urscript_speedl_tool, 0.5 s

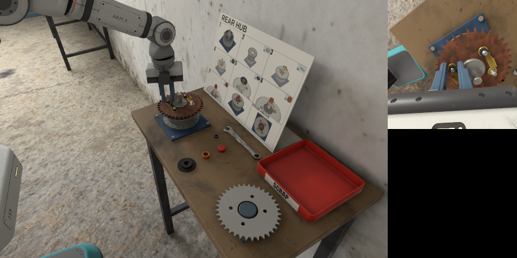R -108 509 761, 0 100 0, 100 0 6, 18. Base. Camera 605, -3 65 76, 100 4 0

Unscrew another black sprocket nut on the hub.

speedl(in_tool([-0.003, 0.007, 0.000, 0.00, 0.00, 1.74]), a=5)
rq_move(233)
set_base([0.000, 0.000, 0.000])
